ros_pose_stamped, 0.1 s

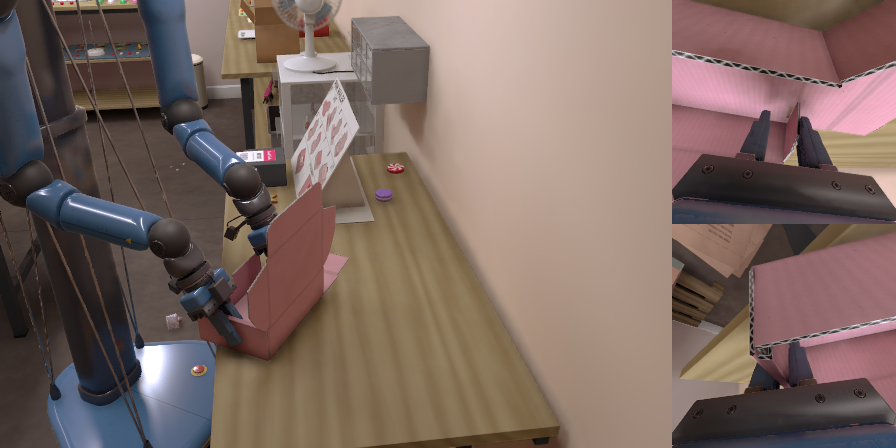R 485 -186 795, 54 3 -84, 1 100 5, 16. L 490 28 808, 49 0 -87, 0 100 0, 36. Base. Camera 1057 -952 1569, -37 79 -50, 91 42 -1
right_pose: {position: {x: 0.4851, y: -0.1864, z: 0.7954}, orientation: {x: 0.010, y: 0.959, z: 0.021, w: 0.283}}
right_gripper: {position: 0.0164}
left_pose: {position: {x: 0.4901, y: 0.0280, z: 0.8085}, orientation: {x: 0.001, y: 0.967, z: -0.002, w: 0.254}}
left_gripper: {position: 0.0360}
base: {forward: 0.0000, left: 0.0000, turn_left: 0.000}

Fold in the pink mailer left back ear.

right_pose: {position: {x: 0.4857, y: -0.1880, z: 0.7912}, orientation: {x: 0.006, y: 0.961, z: -0.002, w: 0.276}}
right_gripper: {position: 0.0003}
left_pose: {position: {x: 0.5091, y: -0.0026, z: 0.8126}, orientation: {x: -0.003, y: 0.968, z: -0.016, w: 0.249}}
base: {forward: 0.0000, left: -0.0001, turn_left: 0.000}
